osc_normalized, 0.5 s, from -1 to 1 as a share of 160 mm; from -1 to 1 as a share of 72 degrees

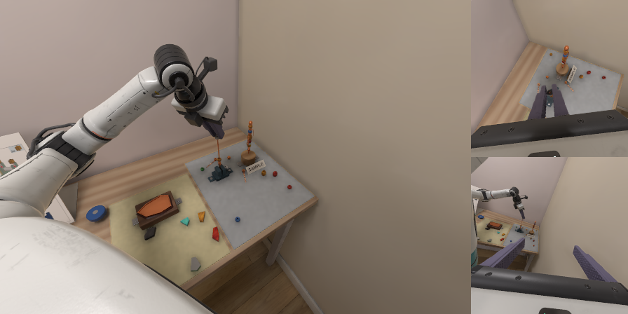R 279 -335 488, 67 66 -34, 74 -62 26, 128. L 525 303 200, 50 2 -87, 3 -100 0, 15. Base. Head 28 43. Camera 144 38 519, 65 34 -68, 46 -89 0

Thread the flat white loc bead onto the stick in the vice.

[0.000, 0.000, 0.000, 0.000, 0.000, 0.000, -1.00, 0.000, -0.001, -0.066, 0.000, 0.000, 0.000, 0.82, 0.000, 0.000, 0.000, 0.000, 0.000]
